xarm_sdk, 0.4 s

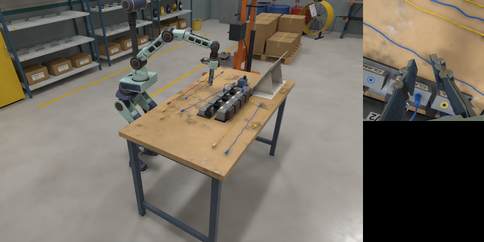R 621 78 115, -8 -3 -100, -43 90 0, 29. Base. Camera 1185 -1739 944, -35 77 -53, 92 40 -2
arm.set_servo_cartesian([620.8, 77.6, 114.6, 179.9, -4.7, -154.3])
arm.set_gripper_position(179)
base.move(0.0, 0.0, 0.0)

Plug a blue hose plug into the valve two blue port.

arm.set_servo_cartesian([586.5, 70.8, 109.8, 180.1, -16.9, -142.5])
